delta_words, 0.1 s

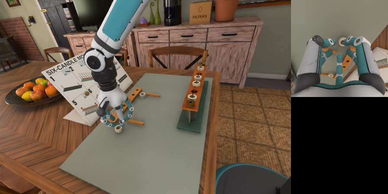R -153 379 423, 1 100 0, -49 0 87, 43, tips 0 -30 146, 28 -9 146, 17 24 147, -17 24 146, -28 -9 147. Base. Camera 455, -7 56 83, 99 12 0

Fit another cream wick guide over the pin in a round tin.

R left 13 down 10 ccw 1 close 1t500500500i500500500m500500500r500500500l500500500 B500500500
